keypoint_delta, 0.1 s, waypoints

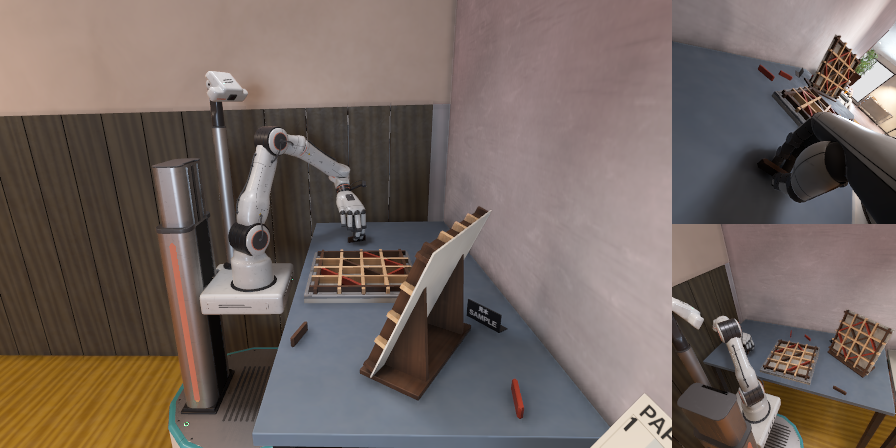R 76 526 1541, 2 100 -7, 32 -7 -94, 8, tips 21 50 177, 34 79 179, 9 80 179, -14 57 94, -30 56 85. Base. Camera 554, -1 29 96, 100 3 0

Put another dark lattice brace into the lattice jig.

R500500500502500492497501507t502519493i498493496m500492495r500500496l500500496 B500500500
